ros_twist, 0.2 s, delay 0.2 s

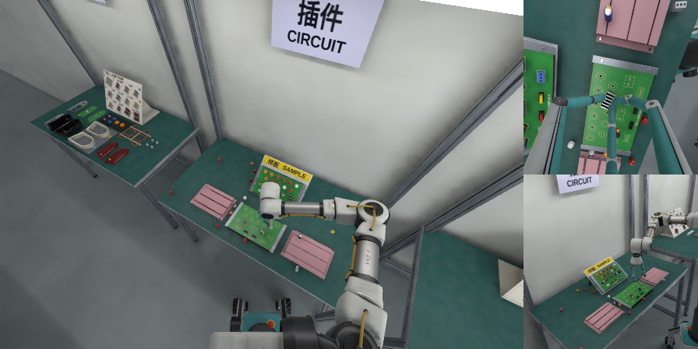R 515 -36 851, 0 0 -100, -66 75 0, 7, tips 0 -17 199, 4 5 197, -4 5 197. Base. Camera 76 -7 1882, 58 0 -81, 0 -100 0

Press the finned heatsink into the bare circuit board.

twist: {linear: {x: -0.012, y: 0.117, z: -0.042}, angular: {x: 0.00, y: -0.02, z: 0.50}}
gripper: {position: 0.020}
thumb: {thumb_x: 0.000, thumb_y: 0.000, thumb_z: 0.000}
index: {index_x: 0.000, index_y: 0.000, index_z: 0.000}
middle: {middle_x: 0.000, middle_y: 0.000, middle_z: 0.000}
cmd_vel: {linear: {x: 0.000, y: 0.000}, angular: {z: 0.00}}
